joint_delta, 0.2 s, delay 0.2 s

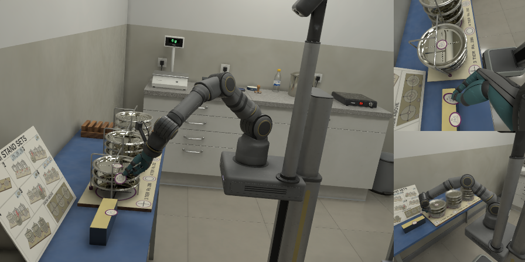R joints -30 44 23 76 130 -60 28, 526 325 980, 76 29 -58, -28 -66 -70, 0, tips 13 35 104, 14 43 105, 5 38 53. Torso joints 584. Base. Camera 351 1530 1511, -4 -96 -29, -99 1 10

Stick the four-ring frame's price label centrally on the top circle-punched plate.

R625343496691535541435500t502510496i502490496m500500500
